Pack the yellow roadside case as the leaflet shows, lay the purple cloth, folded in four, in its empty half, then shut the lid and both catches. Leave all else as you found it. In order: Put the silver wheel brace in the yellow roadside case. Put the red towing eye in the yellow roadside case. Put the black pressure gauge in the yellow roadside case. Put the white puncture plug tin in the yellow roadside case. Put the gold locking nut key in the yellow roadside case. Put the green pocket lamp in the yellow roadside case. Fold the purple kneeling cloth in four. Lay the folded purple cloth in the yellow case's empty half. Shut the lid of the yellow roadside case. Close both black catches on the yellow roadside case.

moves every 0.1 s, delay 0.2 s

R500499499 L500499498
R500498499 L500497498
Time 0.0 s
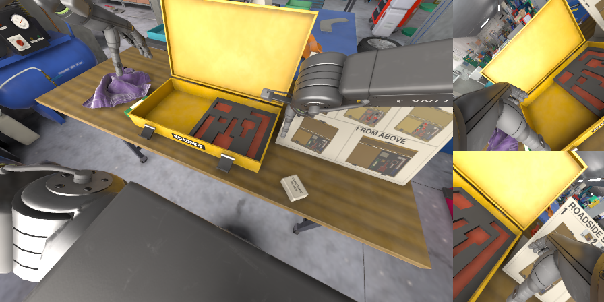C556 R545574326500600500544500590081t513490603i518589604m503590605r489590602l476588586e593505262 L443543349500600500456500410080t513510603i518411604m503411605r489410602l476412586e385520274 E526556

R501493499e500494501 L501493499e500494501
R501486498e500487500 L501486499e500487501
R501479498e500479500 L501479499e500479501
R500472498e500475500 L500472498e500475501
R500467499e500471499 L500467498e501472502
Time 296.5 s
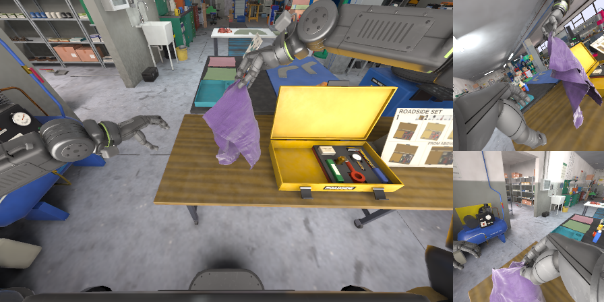C548 R510542355441577474460500592000t511531604i518544605m504543606r489539602l476540592e594514288 L450576336544585529465546418060t513497605i517424605m503424605r490424602l477422591e373553248 E500548

hold
hold
hold
hold
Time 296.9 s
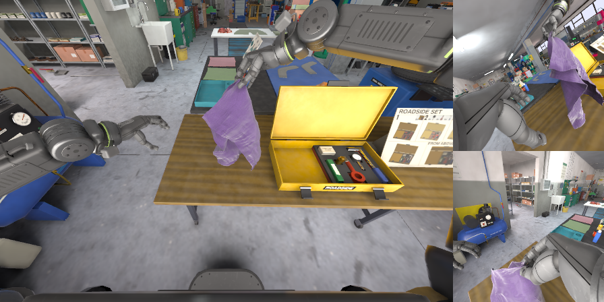C548 R510542355441577474460500592000t511531604i518544605m504543606r489539602l476540592e594514288 L449576336544585529465546418060t513497605i517424605m503424605r490424602l477422591e373553248 E500548

hold
hold
hold
hold
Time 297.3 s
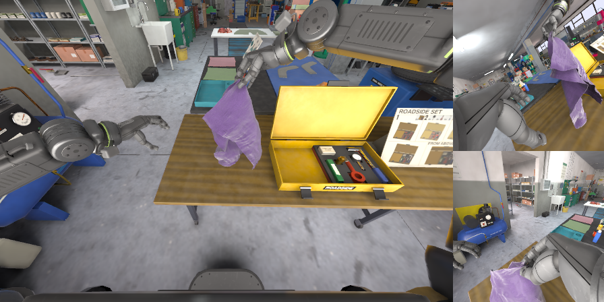C548 R510542355441577474460500592000t511531604i518544605m504543606r489539602l476540592e594514288 L449576336544585529465546418060t513497605i517424605m503424605r490424602l477422591e373553248 E500548

hold
hold
hold
hold
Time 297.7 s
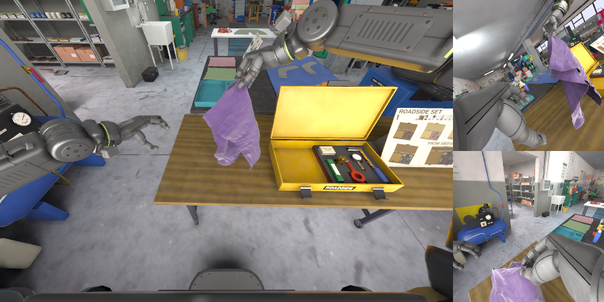C548 R510542355441577474460500592000t511531604i518544605m504543606r489539602l476540592e594514288 L450576336544585529465546418060t513497605i517424605m503424605r490424602l477422591e373553248 E500548

hold
hold
hold
hold
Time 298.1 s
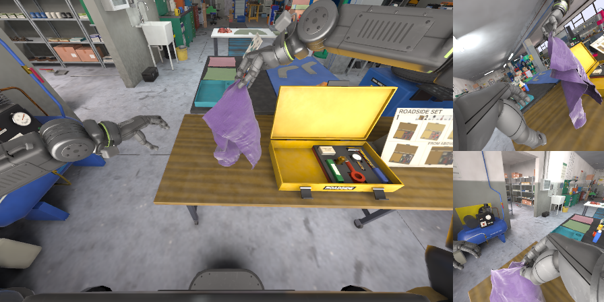C548 R510542355441577474460500592000t511531604i518544605m504543606r489539602l476540592e594514288 L449576336544585529465546418060t513497605i517424605m503424605r490424602l477422591e373553248 E500548

hold
hold
hold
hold
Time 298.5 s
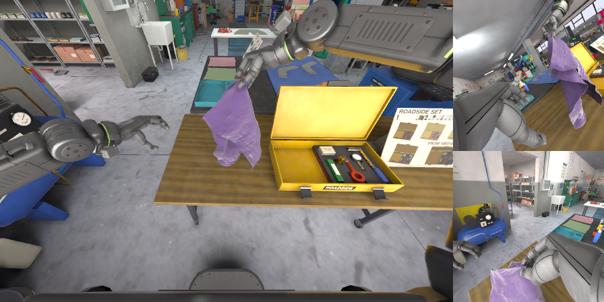C548 R510542355441577474460500592000t511531604i518544605m504543606r489539602l476540592e594514288 L449576336544585529465546418060t513497605i517424605m503424605r490424602l477422591e373553248 E500548

hold
hold
hold
hold
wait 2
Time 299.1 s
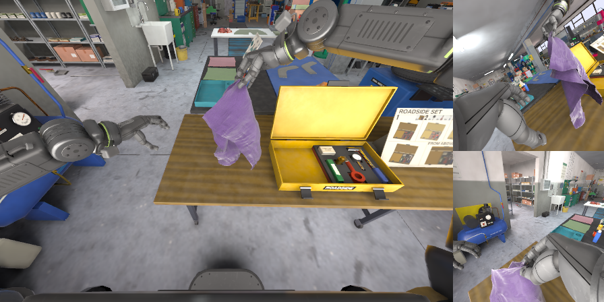C548 R510542355441577474460500592000t511531604i518544605m504543606r489539602l476540592e594514288 L449576336544585529465546418060t513497605i517424605m503424605r490424602l477422591e373553248 E500548

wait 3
L503498500497499499500i500503500m500502500r500502500l500501501
L506495503493498497500t500496499i500505500m500505500r500505500l500505501
L511492506486497495500l500504501
R501499499 L516488510481496493500t500496500
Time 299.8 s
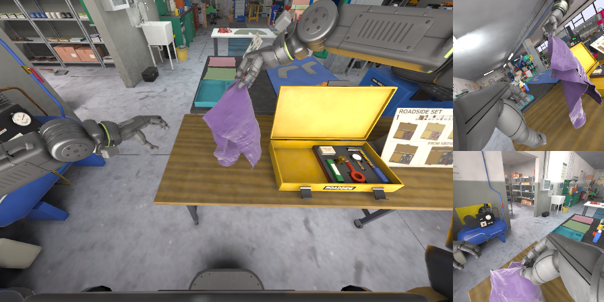C548 R510542355441577474460500592000t511531604i518544605m504543606r489539602l476540592e594514288 L450576336544585528465545418060t513497605i517425605m503425605r490424602l477423591e373553248 E500548

L520485514475495491500t500495500i500504500m500502500l500501500
L523483516472494489500t500499500i500501500m500501500
L525482517469493488500
L526482517469493487500
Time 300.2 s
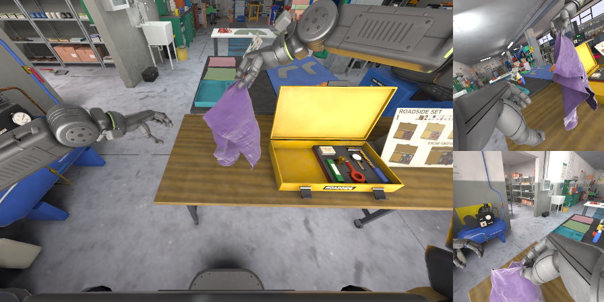C548 R510542355441577474460500592000t511531604i518544605m504543606r489539602l476540592e594513288 L454573339549586513471531409050t513492604i517430605m503429605r490429602l477427592e376557257 E500548

L526482516469493487500i500499500
L526483516469493486500
L526483516469493485500
L525484516470493485500
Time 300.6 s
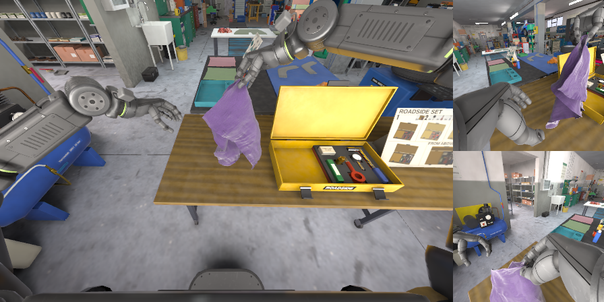C548 R510542355441577474460500592000t511531604i518544605m504543606r489539602l476540592e594513287 L462567344561578488481500402049t513492604i517430605m503430605r490429602l477428592e383559273 E500548

L524485515472494486500
L521487513475494487500e523493526
L517490510481495490500e516493517
L512492507486496492500e511491512
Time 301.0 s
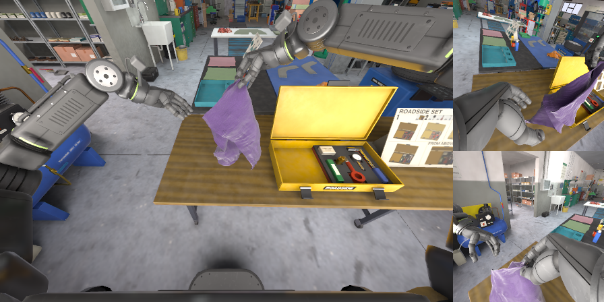C548 R510542355441577474460500592000t511531604i518544605m504543606r489539602l476540592e594513287 L470562349574560469485469406050t513492604i517430605m503430605r490429602l477428592e392559284 E500548

L507495503
hold
hold
L501499499500500500500
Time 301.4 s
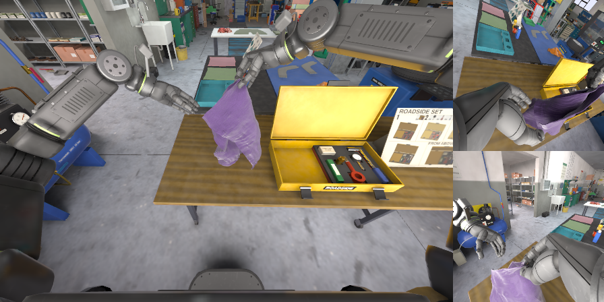C548 R510542355441577474460500592000t511531604i518544605m504543606r489539602l476540592e594513287 L475558352581545462485453413050t513492604i517430605m503430605r490429602l477428592e397556289 E500548

hold
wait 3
L506503495
L514507491
L523511486
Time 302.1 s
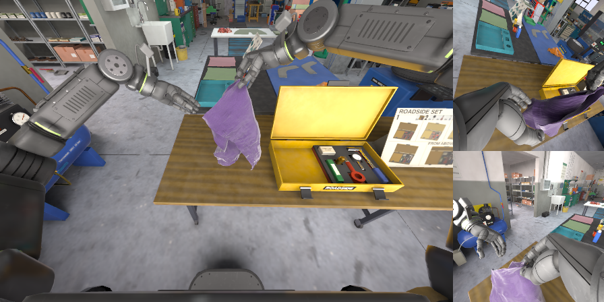C548 R510542355441577474460500592000t511531604i518544605m504543606r489539602l476540592e594513287 L476558352581544462485453413050t513492604i517430605m503430605r490429602l477428592e397556289 E500548

L529514484
L529513483
L525512486
L516508490
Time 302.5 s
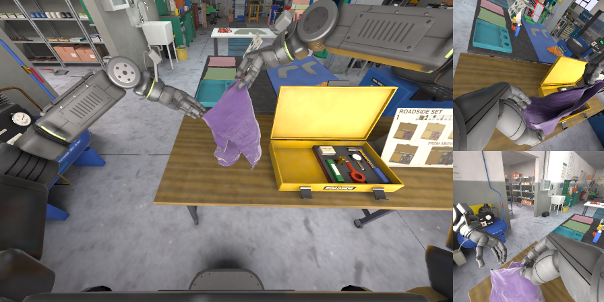C548 R510542355441577474460500592000t511531604i518544605m504543606r489539602l476540592e594513287 L482561349581545462485453413050t513492604i517430605m503430605r490429602l477428592e397558289 E500548

hold
hold
Lt500496500i500503500m500503500r500503500l500503500
Lt500494500i500506500m500505500r500505500l500505500
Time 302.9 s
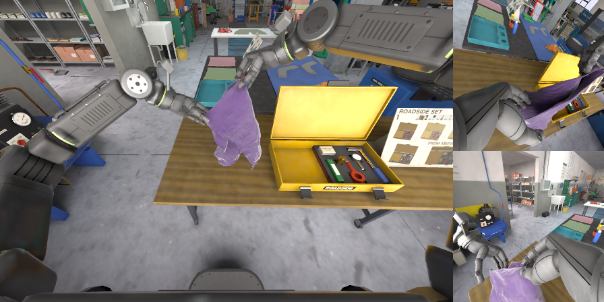C548 R510542355441577474460500592000t511531604i518544605m504543606r489539602l476540592e594513287 L488565345581544462485453413050t513492604i517430605m503430605r490429602l477428592e398560290 E500548

Lm500505500r500505500
Lt499495500i500505500m500505500r500505500l500504500
Li500505500m500505500r500505500l500505500
Lt500496500m500505500r500505500
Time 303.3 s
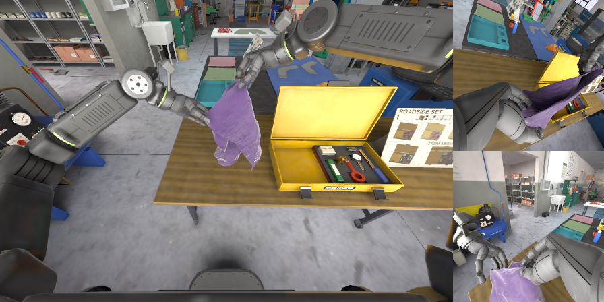C548 R510542355441577474460500592000t511531604i518544605m504543606r489539602l476540592e594513287 L488565345581544462485453413040t513487604i517435605m503434605r490433602l477432592e398560290 E500548

Lt500497500i500504500m500505500r500505500l500505500
Lt500496500i500504500m500505500r500505500l500505500
Li500504500m500505500r500505500l500505500
Lt500496500i500504500m500505500r500505500l500505500
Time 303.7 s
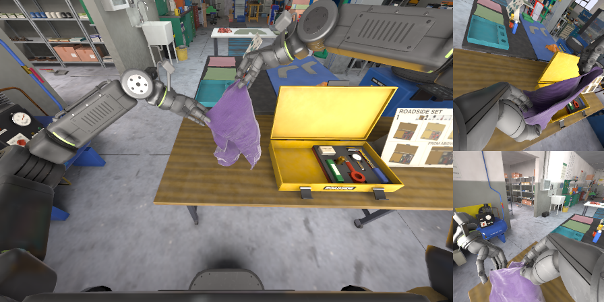C548 R510542355441577474460500592000t511531604i518544605m504543606r489539602l476540592e594513287 L488565345581544462485453413030t513483604i517440605m503440605r490439602l477438592e398560290 E500548

Lt500496500i500504500m500505500r500505500l500505500
Lt500496500i500504500m500505500r500505500l500505500
Lt500496500i500504500m500505500r500505500l500505500
Lt500496500i500504500m500505500r500505500l500505500
